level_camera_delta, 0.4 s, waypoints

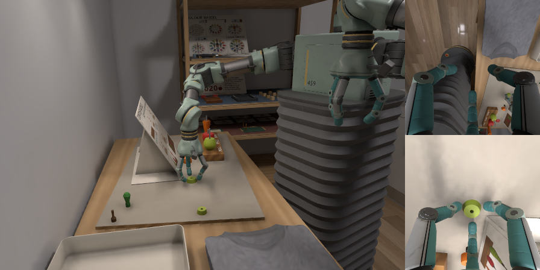R -56 471 976, 0 100 0, -96 0 29, 46, tips 0 -31 147, 27 16 147, -27 15 147. L 329 166 632, 0 100 0, -77 0 -64, 66, tips 0 41 146, 36 -21 146, -35 -20 146. Base. Camera 1306, -1 30 95, 100 3 0

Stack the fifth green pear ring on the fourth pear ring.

R501509501500500500501t500500500i500500500m500500500 L500500500500500500501t500500500i500500500m500500500 B500500500
